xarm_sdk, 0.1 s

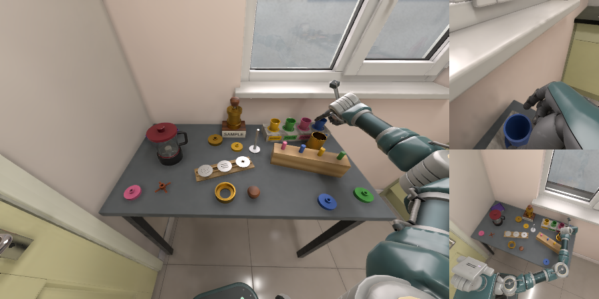R 645 -646 110, 62 1 -79, 2 -100 -1, 41, tips 15 8 125, 15 86 126, 7 43 74, -10 40 66, -22 39 59. Base. Head -13 44. Camera 134 -25 517, 70 -16 -70, -22 -97 0
arm.set_servo_cartesian([645.0, -645.8, 110.2, -179.6, -38.1, 0.7])
arm.set_gripper_position(367)
arm.move_thumb(14.7, 8.3, 124.8)
arm.move_index(14.7, 86.0, 126.0)
arm.move_middle(6.6, 43.5, 74.3)
arm.move_ring(-9.9, 40.3, 65.7)
arm.move_little(-21.6, 39.2, 59.2)
base.move(0.0, 0.0, 0.0)
head.move(-12.9, 44.0)

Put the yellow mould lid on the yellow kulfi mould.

arm.set_servo_cartesian([625.1, -611.4, 134.6, -179.6, -38.4, 2.0])
arm.set_gripper_position(408)
arm.move_thumb(14.8, 5.1, 124.7)
arm.move_index(14.8, 88.8, 125.9)
arm.move_middle(6.6, 43.5, 73.9)
arm.move_ring(-9.9, 39.7, 66.0)
arm.move_little(-21.4, 39.2, 59.3)
base.move(0.1, -0.1, 0.0)
